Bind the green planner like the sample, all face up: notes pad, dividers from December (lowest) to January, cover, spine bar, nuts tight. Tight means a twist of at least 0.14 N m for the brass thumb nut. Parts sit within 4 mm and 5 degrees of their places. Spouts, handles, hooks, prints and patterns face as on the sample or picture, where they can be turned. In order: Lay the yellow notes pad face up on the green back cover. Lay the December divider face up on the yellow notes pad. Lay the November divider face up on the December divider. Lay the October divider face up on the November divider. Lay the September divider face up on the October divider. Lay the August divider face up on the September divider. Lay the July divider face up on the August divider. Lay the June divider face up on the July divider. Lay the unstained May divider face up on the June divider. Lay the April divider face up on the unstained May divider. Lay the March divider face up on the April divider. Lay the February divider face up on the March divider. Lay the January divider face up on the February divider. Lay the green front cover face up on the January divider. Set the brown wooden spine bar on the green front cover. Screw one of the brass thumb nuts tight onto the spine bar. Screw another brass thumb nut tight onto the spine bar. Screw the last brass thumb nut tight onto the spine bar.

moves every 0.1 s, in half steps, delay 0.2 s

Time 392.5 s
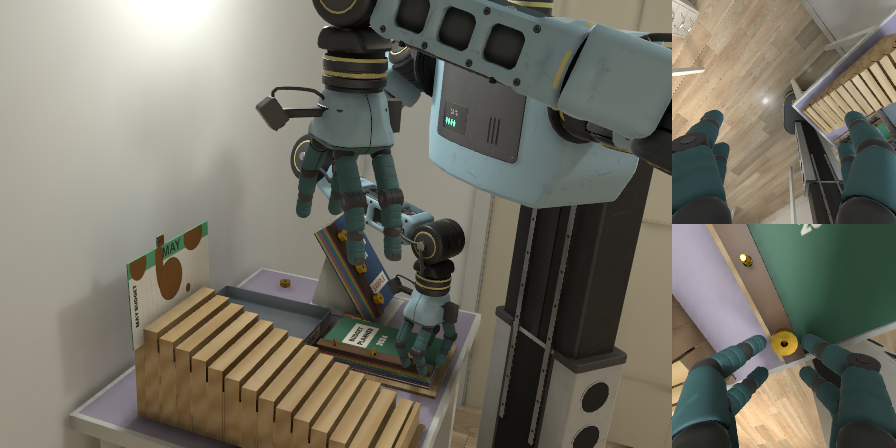C519 R547650503499600500563501578033t518476631i519524631m481524631r481475631e498578559 L504555403500600500461500592112t519566631i519434631m481434631r481566631e569518367

R502500523500358500500
R497500522500362500500
R495500521502380499500
R495500517502402499500
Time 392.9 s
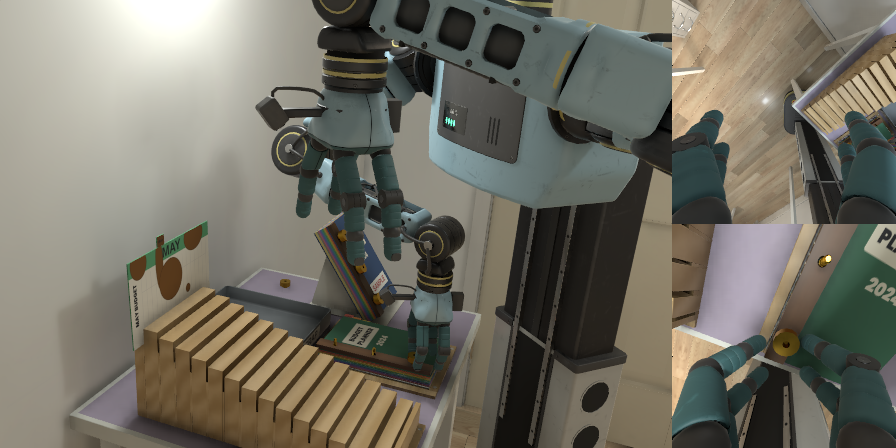C519 R548650507500600499484501599033t518476631i519524631m481524631r481475631e489573549 L504555403500600500461500592112t519566631i519434631m481434631r481566631e569518367

R495500510502438499500
hold
hold
hold
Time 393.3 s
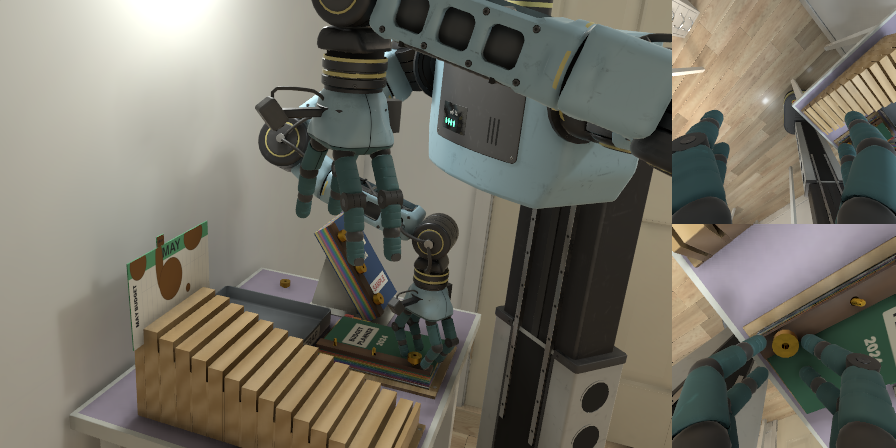C519 R546650509500600500435500576033t518476631i519524631m481524631r481475631e483566540 L504555403500600500461500592112t519566631i519434631m481434631r481566631e569518367

R503500501500500500500
Rt500505500i500494500m500494500r500505500
hold
R501500502500502500500t500505500i500494500r500505500
Rt500505500i500497500m500495500r500505500
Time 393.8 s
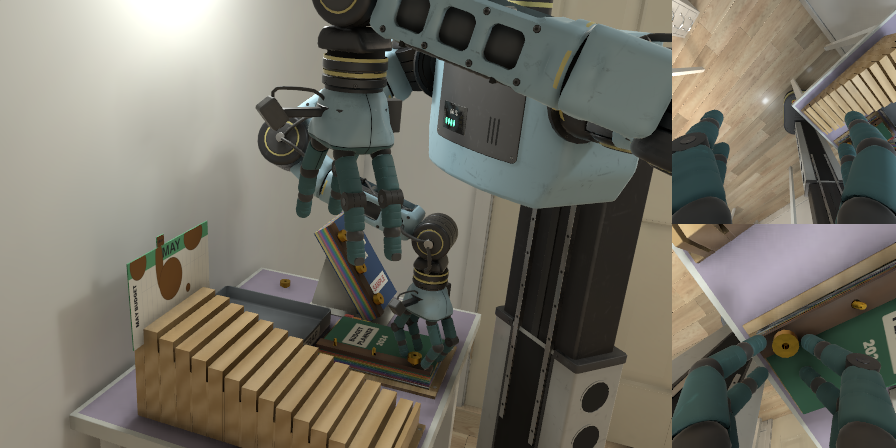C519 R547650509500600500434500575031t518477631i519523631m481523631r481476631e483566539 L504555403500600500461500592112t519566631i519434631m481434631r481566631e569518367

R503500501500506500500t500505500i500499500m500496500r500505500
R506500498498528501500t500501499i500495498m500497499r500503499
R506500494498556501500t500503498i500490496m500493497r500506497e519522538
R507500489500592500500t500506497i500485494m500489495r500510496e530534555
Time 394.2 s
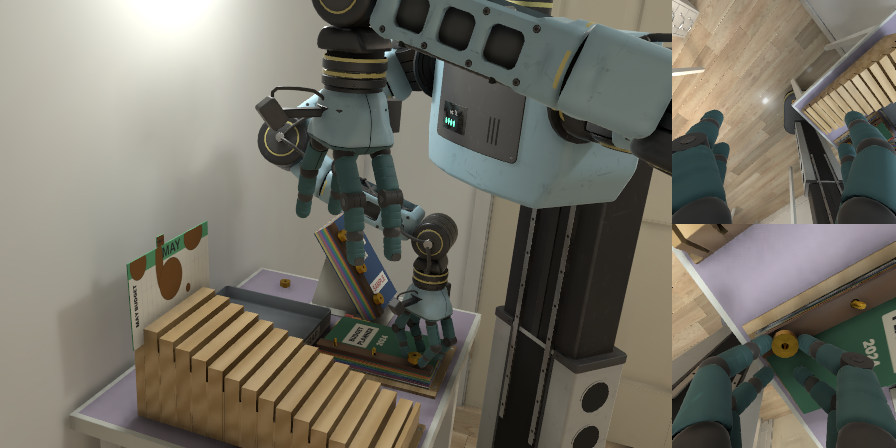C519 R546650509500600500435500576021t518483631i519520632m481517631r481482631e483566539 L504555403500600500461500592112t519566631i519434631m481434631r481566631e569518367

R507498485500618500500i500485495e539540565
R506498481500634500500t500507498i500485495m500493497r500507498
R502498480498640501500
R497498480498642501500m500498500
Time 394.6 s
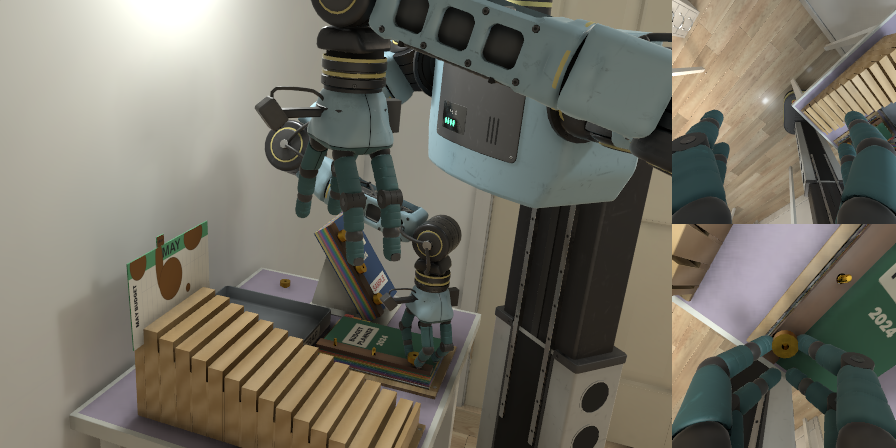C519 R547650507500600500475500597019t518483630i519518631m481508627r481491628e487571547 L504555403500600500461500592112t519566631i519434631m481434631r481566631e569518367

R493498481498642501500
R490500482500642500500
R487500486500642500500
R484498491500642500500
